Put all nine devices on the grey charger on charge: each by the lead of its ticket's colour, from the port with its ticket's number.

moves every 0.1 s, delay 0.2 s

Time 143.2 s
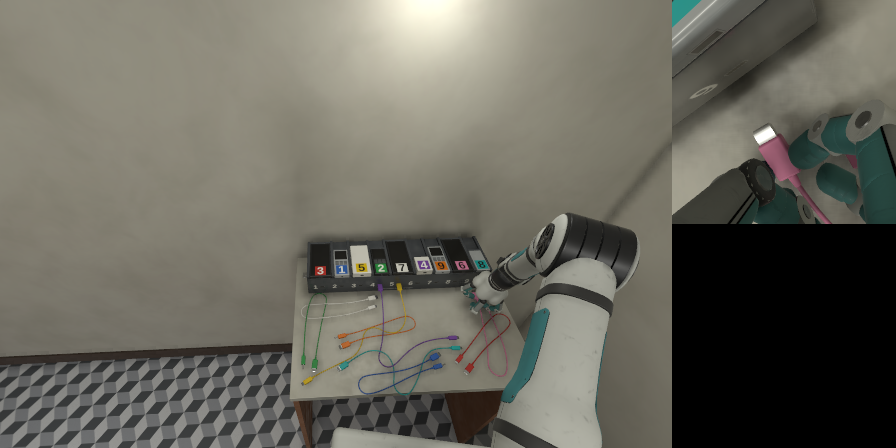C543 R612726396495596527505527404041t500528600i515498633m517523635r483523635l486497632e583586323

Rt500499499r503496501
Rm496494497r505494497
Rm495493496r505493495
Rm495493495r505493495
Rt500501501m496494497r504494496
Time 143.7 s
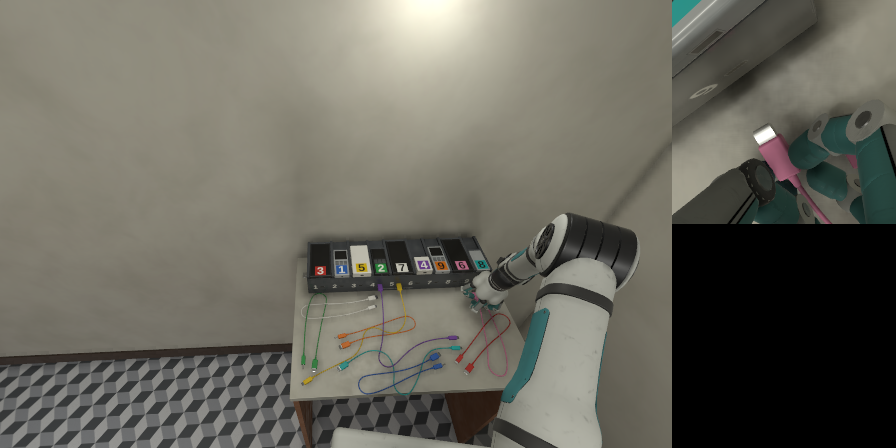C543 R612726396495596527505527404028t500527599i515498633m512516633r489516633l486497632e583586323

Rm496494497r504495497
Rm495494496r504495497
hold
hold
R494492499501500500500
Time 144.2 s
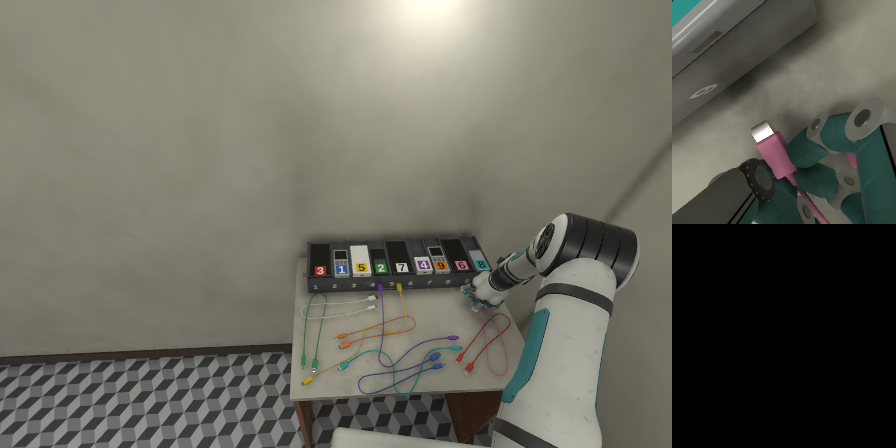C543 R612726396495596527505527404022t500528600i515496633m509511632r491511631l486495633e583586323

R486486497t500499499
R470488494502500502500
R456493492502500503500
R449495492502500503500
R448496492502500503500t500500501r503498498
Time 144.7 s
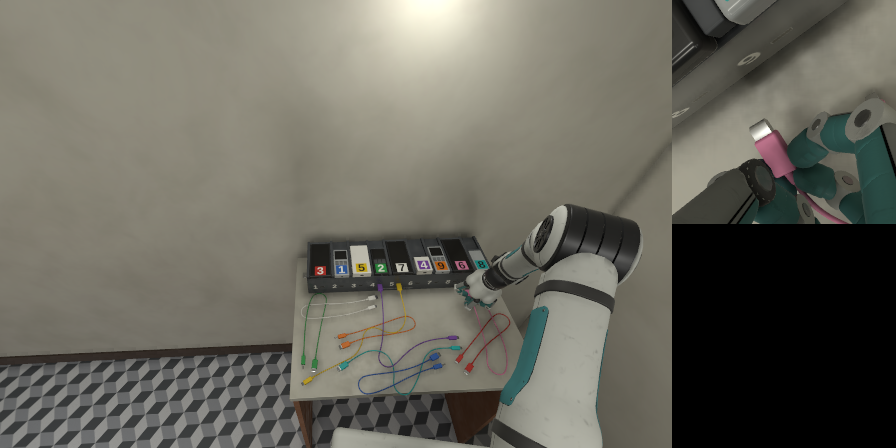C543 R603722395493595529504530405021t500528599i515497633m509510631r491511631l486495633e580581322

R448497492
R448497494501500501500
R452501502502499500500
R460507511503498499500
R476510516503499499500
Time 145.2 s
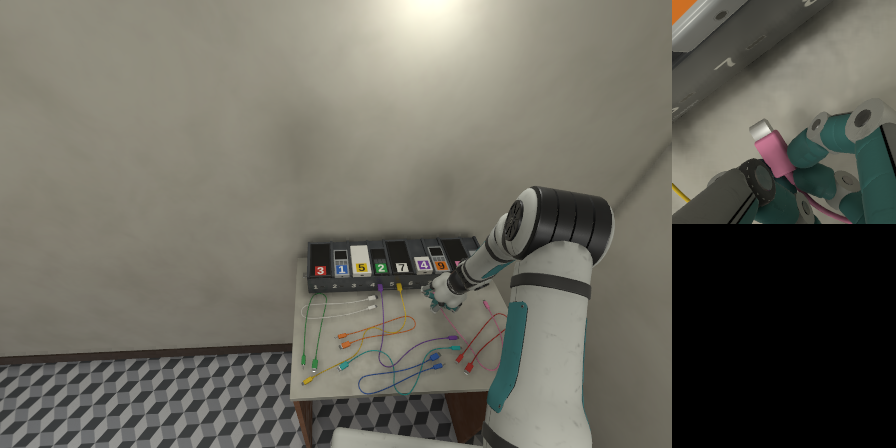C543 R574720392491594532503533406021t500527600i515497633m509510631r491511631l486495633e566573323

R492509517502500499500
R500504511502500500500
hold
hold
hold
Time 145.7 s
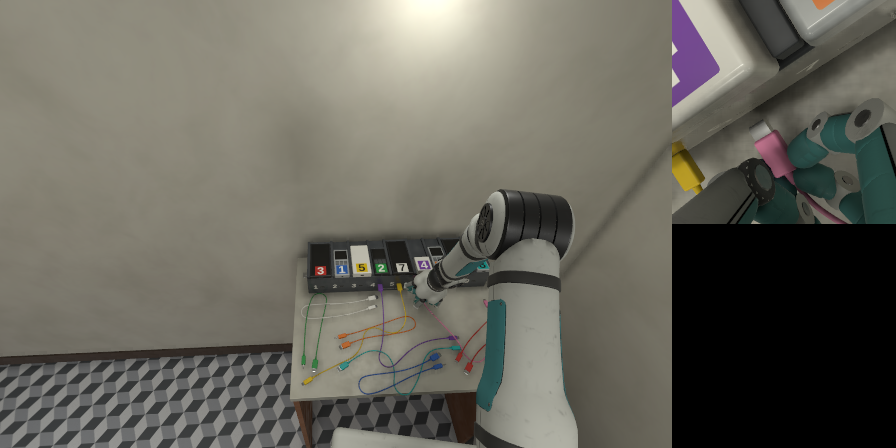C543 R566724400492593536505536407021t500528600i515497633m509510631r491511631l486495633e560577328

hold
hold
R501499501499501503500
R501499502498501506500
R501499503498501504500
R501499504
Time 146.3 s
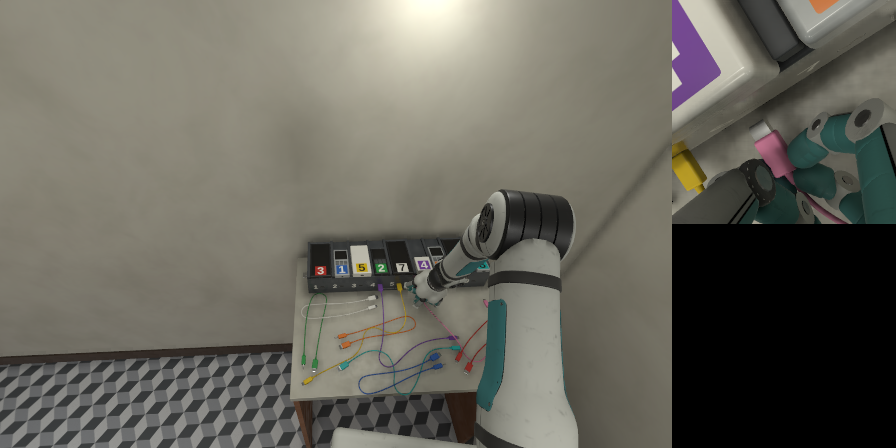C543 R566724400489593535503536407020t500528600i515497633m509510631r491511631l486495633e561578328

R500499504
R500499504
R500499503502500500500
R500498502504500500500
R500498502504500500500
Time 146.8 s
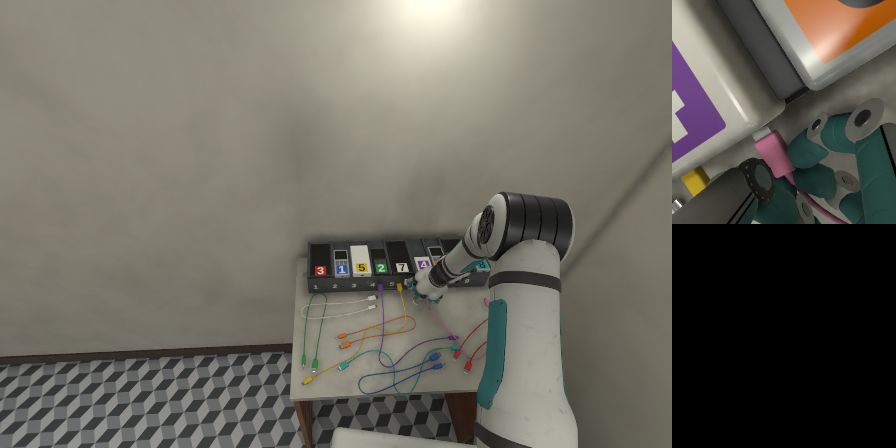C543 R566724403487593534502535406021t500528600i515497633m509510631r491511631l486495633e561579329

R501498502504500501500
R501498503505500501500
R501498503505500500500
R500498503505500500500
R500497504505500500500
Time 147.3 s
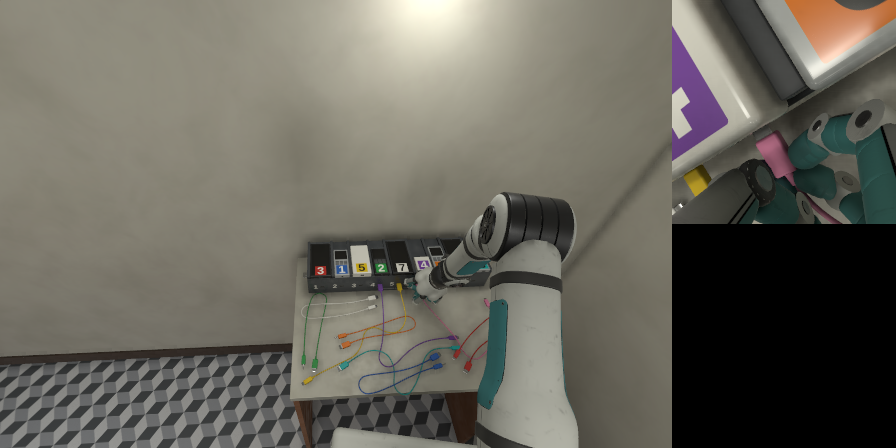C543 R565724404487590541501541409021t500528600i515498633m509511631r491512631l486496633e562579329

R500497505505500500500
R500497507506500500500r503496497
R500496508l506500496
R500496509
R500497508
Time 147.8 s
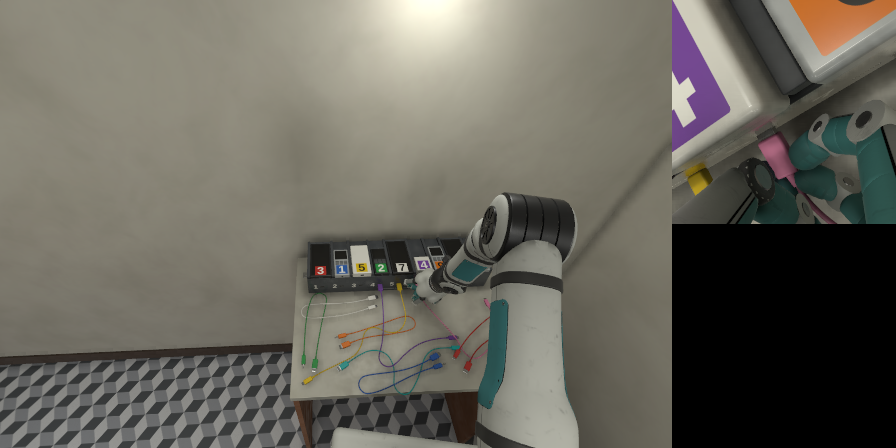C543 R565724405487587548501549413023t500528600i515498633m509512632r491513632l486497633e562580329

R500497509502500500500
R500497509
R500497509
hold
hold
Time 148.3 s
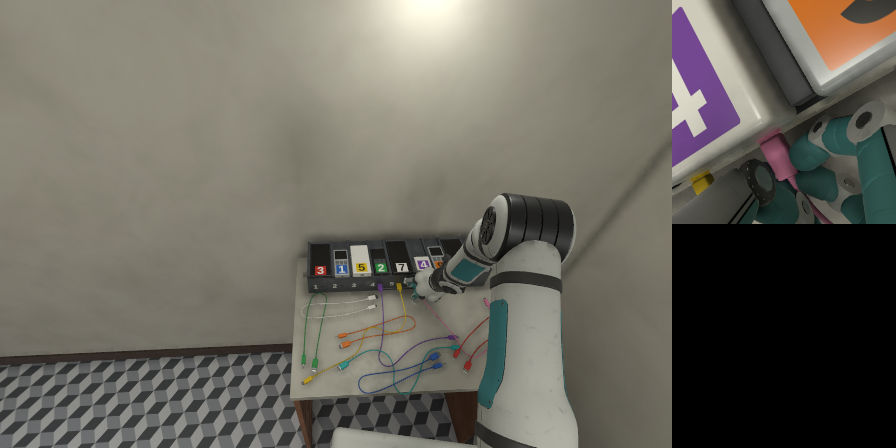C543 R566724407487586549502549413024t500527600i515499632m508513632r490514632l486498632e562580330

R500498504t500500499i496499497m498496498r502496498l504499498
R500498499
R500499499
Ri496501497l504501497
R500498500t500500501r502498499
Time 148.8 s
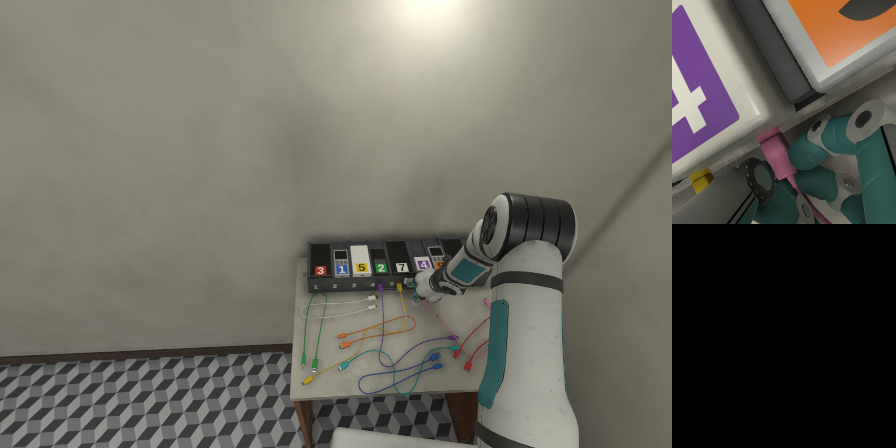C543 R566724405487586549501550413023t500528599i515497632m509513631r490513631l486497633e562580329

Rm498499499
Ri502499500m501502500r499502500l498499500
Rt500500499
hold
Ri504498503m503503503r497504503l496498503
Rt500500499i504498503m503503503l496498503
Ri504498503m504503503r497504503l496498503
